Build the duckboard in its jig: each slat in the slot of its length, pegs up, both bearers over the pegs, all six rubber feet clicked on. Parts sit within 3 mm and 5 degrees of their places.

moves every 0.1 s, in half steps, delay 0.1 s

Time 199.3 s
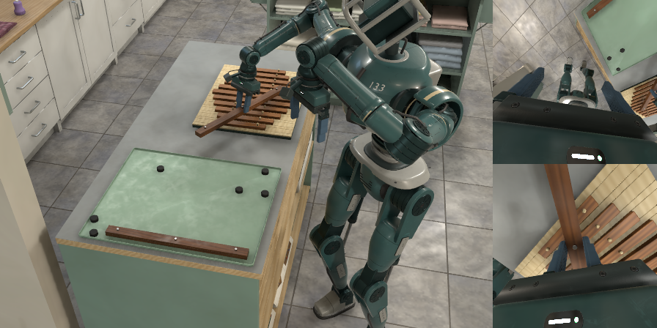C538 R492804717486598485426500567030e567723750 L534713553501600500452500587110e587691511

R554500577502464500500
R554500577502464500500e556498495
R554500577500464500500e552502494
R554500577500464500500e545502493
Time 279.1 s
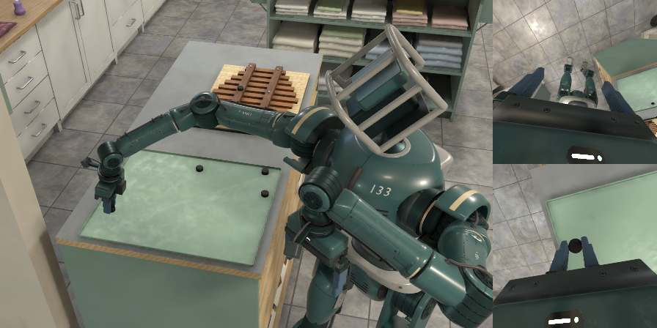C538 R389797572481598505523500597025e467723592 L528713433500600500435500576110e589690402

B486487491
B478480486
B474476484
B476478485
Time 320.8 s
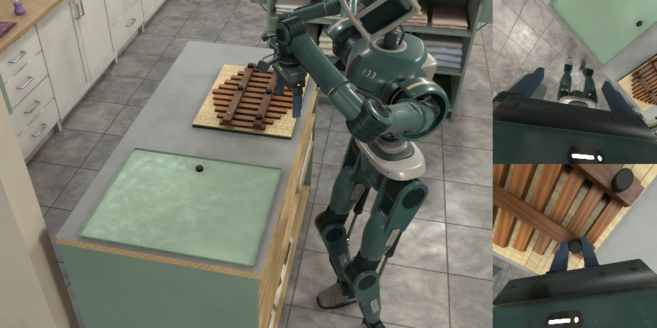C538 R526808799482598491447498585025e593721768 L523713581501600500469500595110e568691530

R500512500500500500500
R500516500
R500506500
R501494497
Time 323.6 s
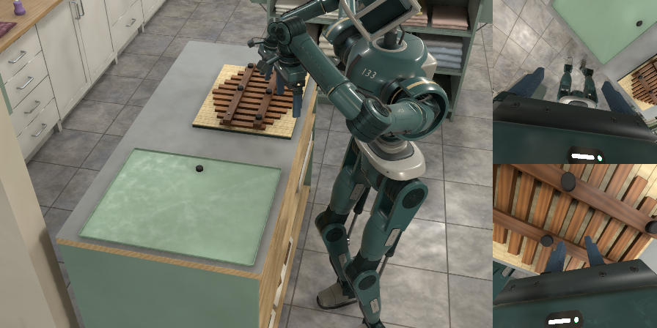C538 R509800764481598494462498592037e587714769 L523713582500600500469500595110e568690530

R455502406498516501500
R455502406500516500500
R454500404500516500500
R453500407500516500500
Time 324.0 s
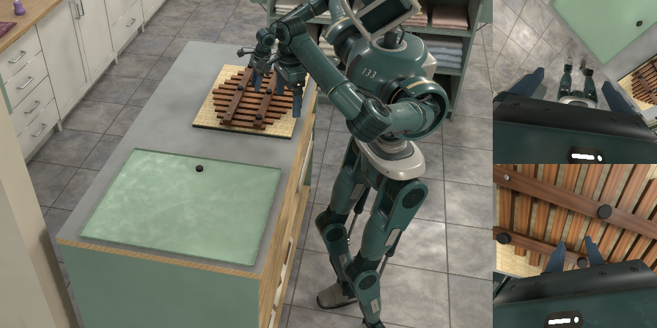C538 R499800743479598496473499596037e574716769 L523713582501600500469500595110e568690530

R453500407500516500500
R453502407500516500500
R452500405498516501500
R454500404498516501500
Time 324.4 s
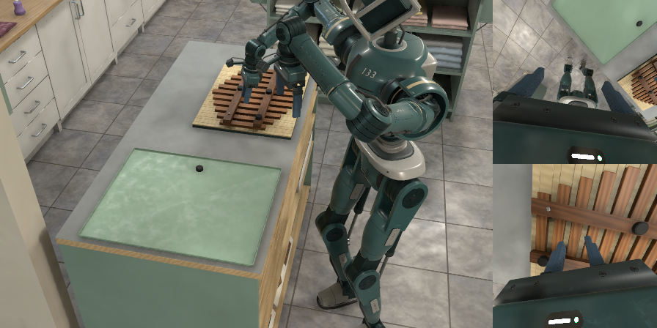C538 R488800722479598498484499599037e556721766 L523713582501600500469500595110e568690530

R455500406500514500500
R452500405500514500500
R452500405500516500500e407518448
R452500405500516500500
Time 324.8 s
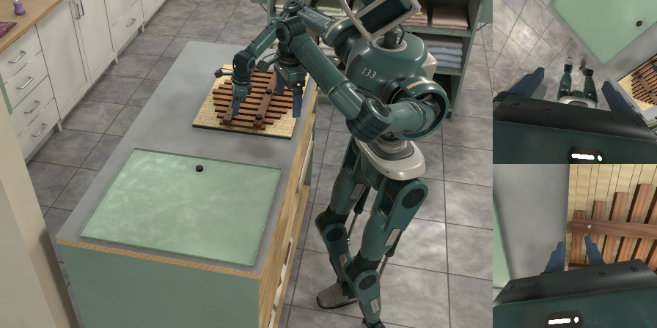C538 R478800701479598500496499600037e536727756 L523713582501600500469500595110e568690530

R452500405500516500500
R454502404498514501500
R455502406498514501500
R453500407500514500500
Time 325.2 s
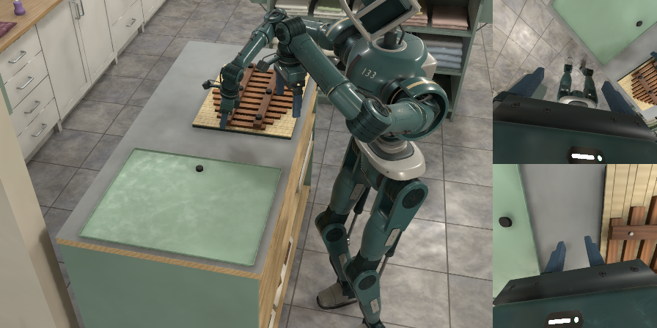C538 R468800680479598502507500600037e519730741 L523713582501600500469500595110e568690530

R452500405500516500500
R454500404499516503500
R455504406499514503500
R453508407500514500500e462508399
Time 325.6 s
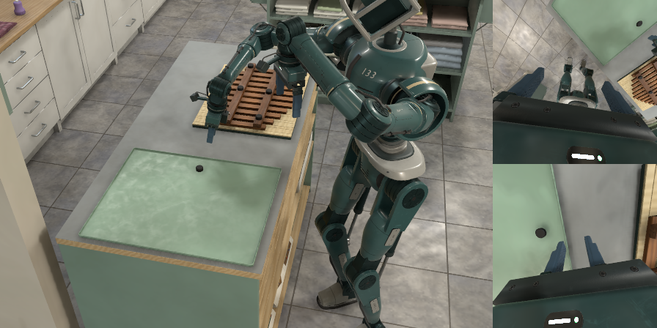C538 R458801659480598504519500598037e508734720 L523713582501600500469500595110e568690530

R458522414500510500500e472512401
R462534425e481518408
R476542452
R489538479
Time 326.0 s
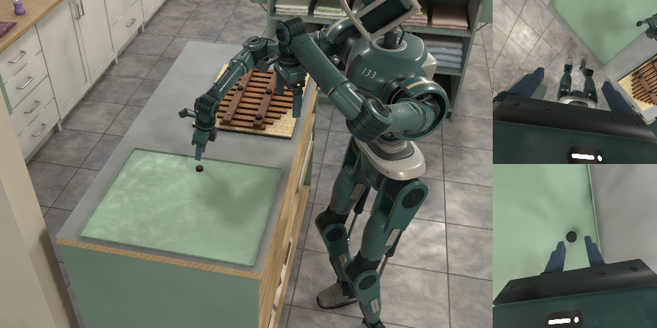C538 R450807644480598505524500597037e503737701 L523713581501600500469500595110e568690530

R498524494
R498508501
hold
hold
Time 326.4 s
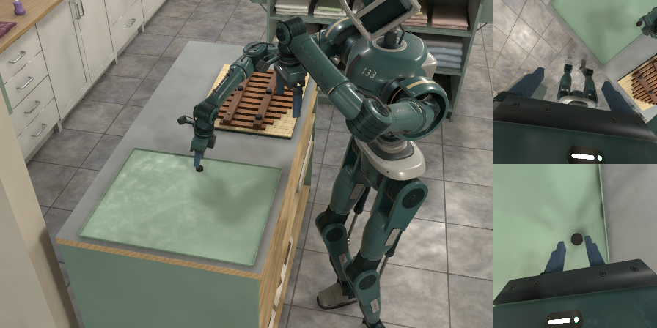C538 R450810643480598505523500597037e504739699 L523713582501600500469500595110e568690530

hold
R497508503
R494516507498500501500
R495526504
R498530501
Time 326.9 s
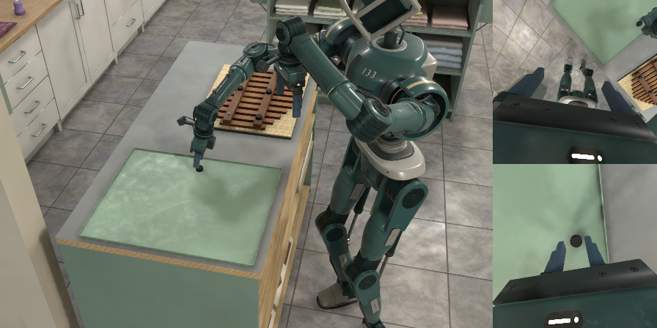C538 R449813644479598504523501597037e504740699 L523713582501600500469500595110e568690530

R502528499
R500522500
R500518500
R500514500
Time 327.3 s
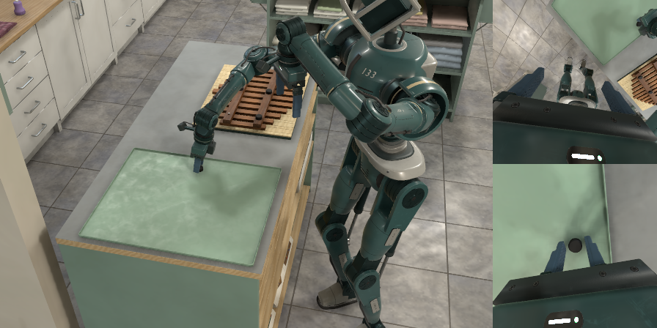C538 R449818644479598504523501597037e505743698 L523713582501600500469500595110e568690530

hold
hold
hold
R500500500
R500494500
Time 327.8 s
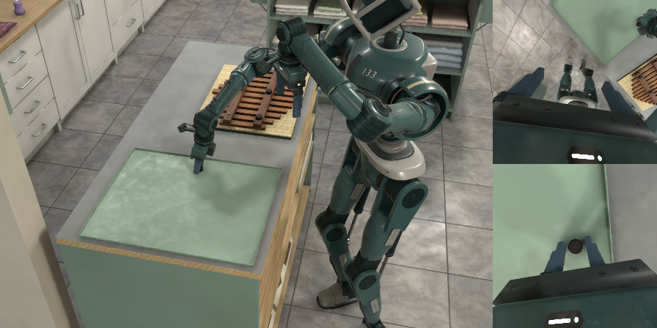C538 R449819644479598504523501597037e505743698 L523713582501600500469500595110e568690530

hold
hold
hold
R500500500500500500463
hold
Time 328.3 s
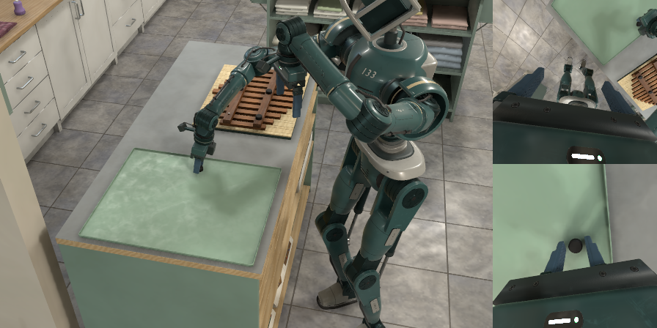C538 R449818644479598504523501597037e505743698 L523713582501600500469500595110e568690530

hold
hold
hold
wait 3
R499478503
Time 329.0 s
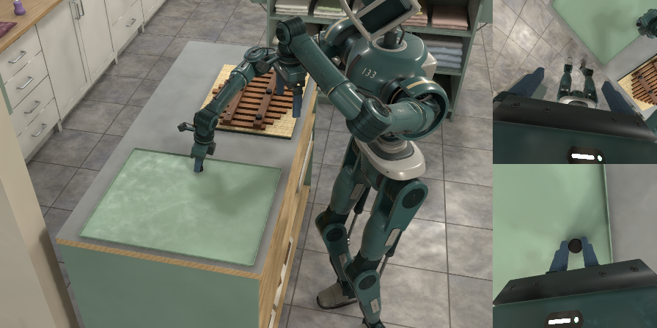C538 R449818644479598504523501597025e505743698 L523713582501600500469500595110e568690530

R500454506
R509436527501504502500e496462543
R521432550502508504500
R526444574504514505500
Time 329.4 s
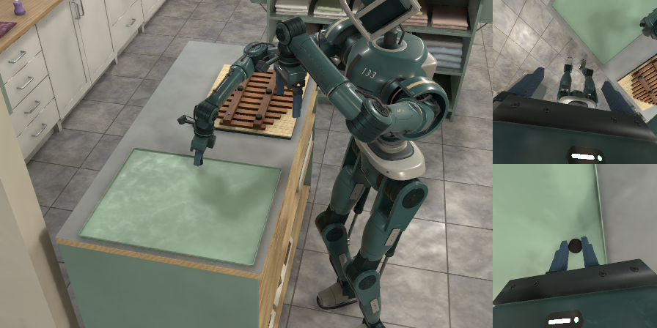C538 R451808648478597505525501597025e504736707 L523714581501600500469500595110e568690530

R532460588504520505500
R535476596505522507500
R536484598505522507500
R537492599505522507500e539486579
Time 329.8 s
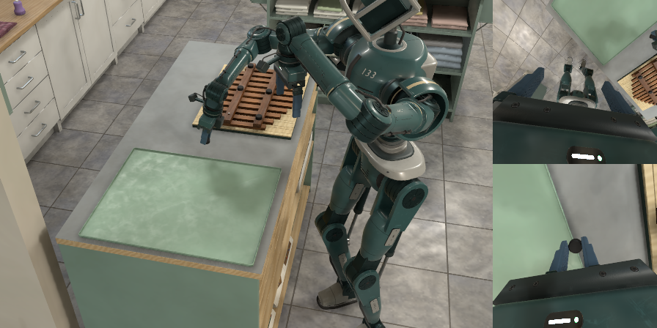C538 R458800667474596511538500592025e510732726 L523713582501600500469500595110e568690530

R537496599506522508500e541482572
R537498599506522508500e545486568
R536500598505522507500
R536500598505522507500
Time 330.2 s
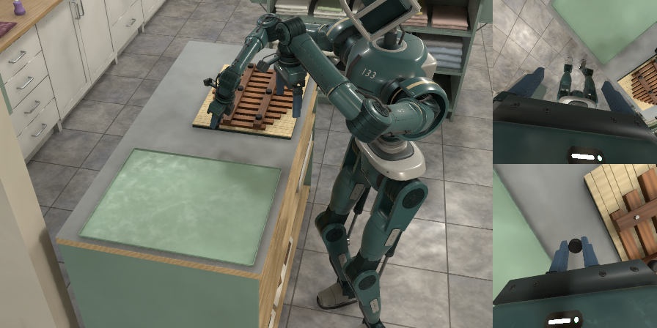C538 R465799688471594519553500585025e520729742 L523713582501600500469500595110e568690530

R536500598508522508500
R535502594508520508500
R533506584505518507500
R525514559
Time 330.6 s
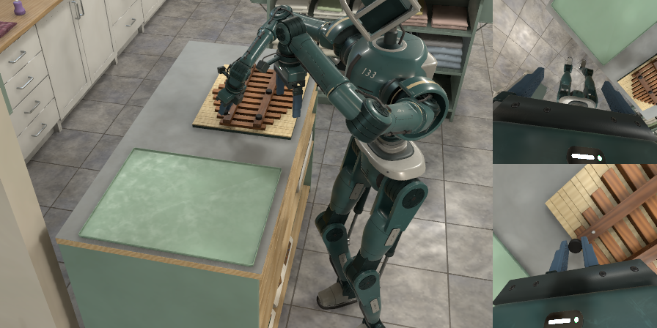C538 R473799709469591527565500576025e533728754 L523713582501600500469500595110e568690530

R512520534
R504516516
R502506504
hold
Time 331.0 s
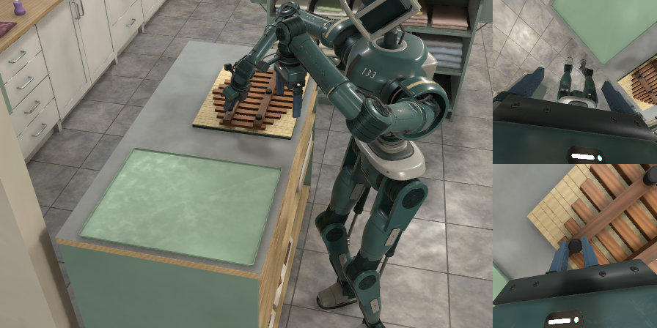C538 R476802716469591528567500574025e536728756 L523713582501600500469500595110e568690530

hold
hold
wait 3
R496506495
R494514492501502502500
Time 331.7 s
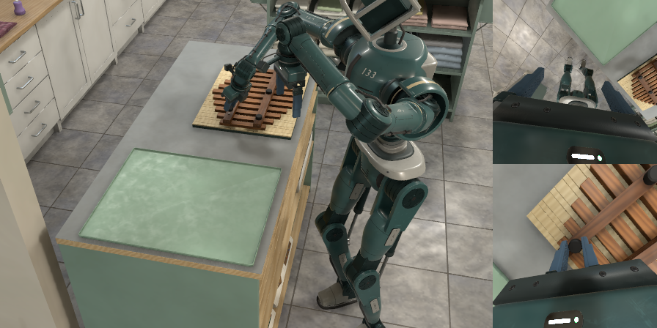C538 R476802716469591528567500574025e535728756 L523713582501600500469500595110e568690530

R498518494
R500516500
R495510504
R492504506497498499500
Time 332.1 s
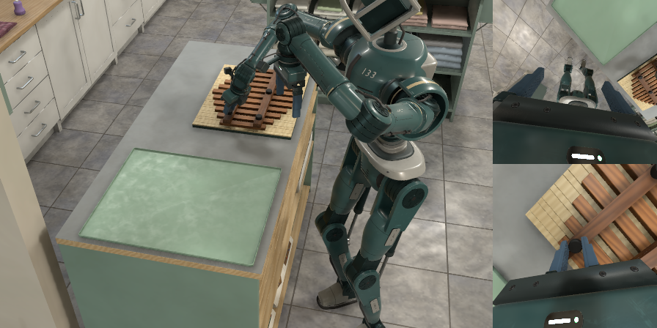C538 R475806715468590529568500573025e534729755 L523713582501600500469500595110e568690530

R493502505492498490500
R497504503484500483500
R500506500481502480500
R503508497481500480500
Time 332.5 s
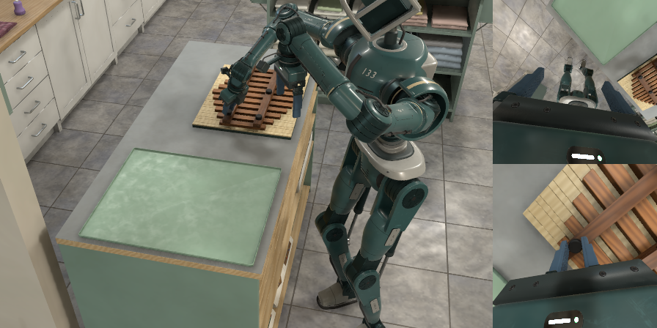C538 R474807716477595521568500574025e535728755 L523713582501600500469500595110e568690530

R503504497488500486500
hold
hold
R500510500
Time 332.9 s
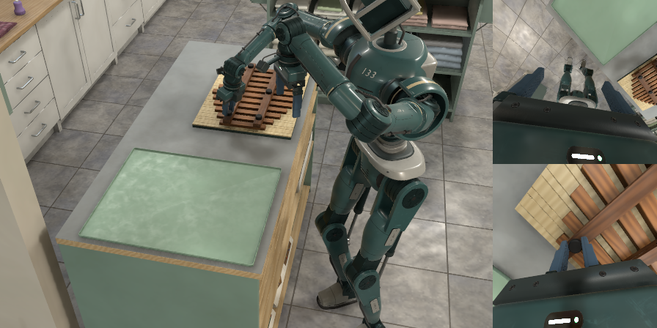C538 R474807715485598514568500573025e534728755 L523713582501600500469500595110e568690530

R500514500
R500504500
R500492500
R500488500
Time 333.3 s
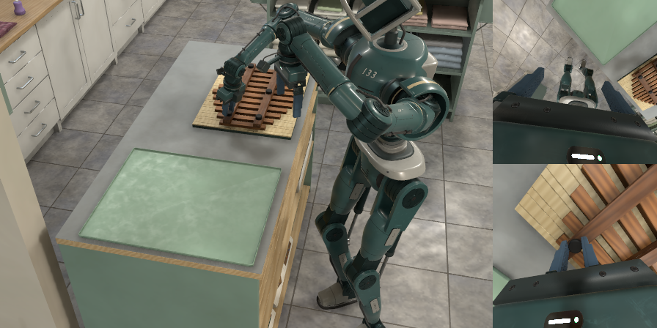C538 R474808715484598514568500574025e535728755 L523713582501600500469500595110e568690530

hold
hold
hold
hold
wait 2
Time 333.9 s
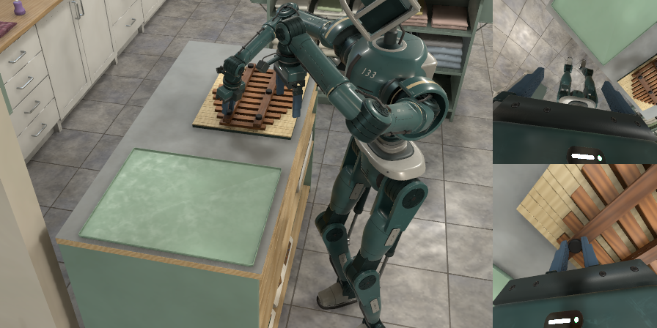C538 R474806715484598514568500574025e535728756 L523713582501600500469500595110e568690530

R500504500
R500508500500500500514
R500506500500500500509
hold
hold
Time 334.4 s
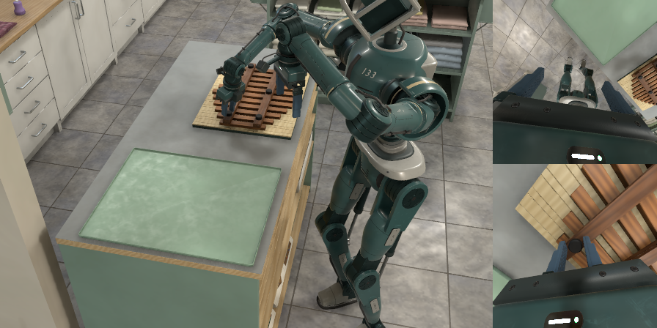C538 R474807715484598514568500574034e534728755 L523713582501600500469500595110e568690530

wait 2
R500474500
R502444499500500500526
R507418497499500498500
R515404494
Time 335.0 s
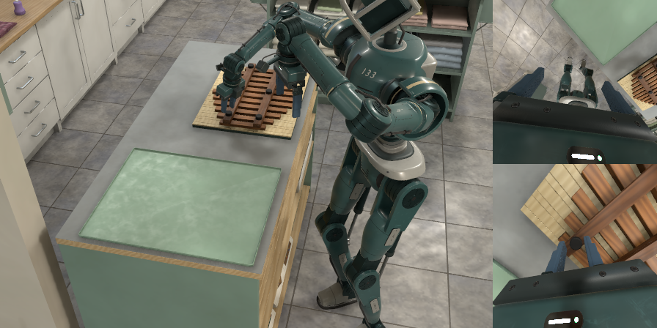C538 R475799715485598514568500574043e537726757 L523713582501600500469500595110e568690530

R533402486498500496500
R553412476496500495500
R571432468495500493500
R581456466494500492500
